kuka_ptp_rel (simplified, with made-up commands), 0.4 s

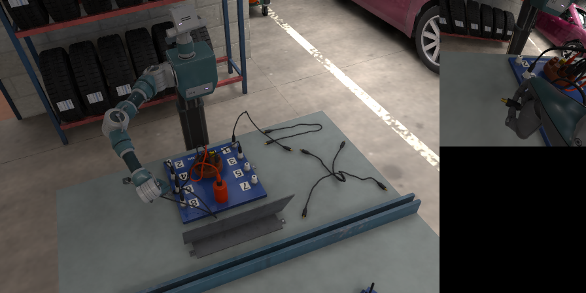R joints 94 44 -121 61 -53 103 56, 487 -334 42, -19 -23 -95, -77 63 0, 3, tips 18 35 105, 18 62 107, 6 45 63, -10 42 56, -22 42 51. Torso joints 718. Base. Camera 1608 -323 1283, -71 19 -68, 34 94 -9

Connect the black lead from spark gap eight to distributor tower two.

PTP_REL {A1 1.32, A2 -0.90, A3 0.72, A4 -2.04, A5 0.58, A6 2.43, A7 -0.43}
GRIP(0.0)
